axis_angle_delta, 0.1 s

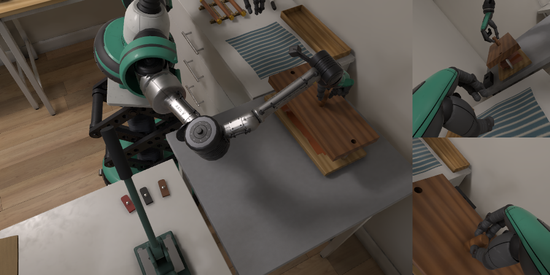R 574 -342 1037, 1 0 -100, 82 58 1, 12, tips 19 36 124, 23 65 124, 3 62 122, -10 40 66, -21 39 60. L 463 115 1022, 22 -45 -87, -37 78 -50, 34, tips 15 -22 124, 23 -71 125, 6 -72 125, -10 -40 66, -22 -39 59. Base. Camera 137 -954 1784, 8 56 -82, 99 -13 0

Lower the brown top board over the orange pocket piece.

right position: -0.1 0.0 -1.0; rotation: -0.03 -0.24 0.97 1.4; gripper: 0.0; thumb: 0.1 2.4 -1.1; index: -0.2 -1.3 -0.4; middle: 0.1 -1.0 -0.5; ring: 0.0 0.0 0.0; little: 0.1 0.0 -0.1
left position: -0.1 0.0 0.0; gripper: 3.5; thumb: 0.0 0.0 0.0; index: 0.0 -0.1 0.0; middle: 0.0 0.0 0.0; ring: 0.0 0.0 0.0; little: 0.1 0.0 -0.1
base: 0.0 0.0 0.0
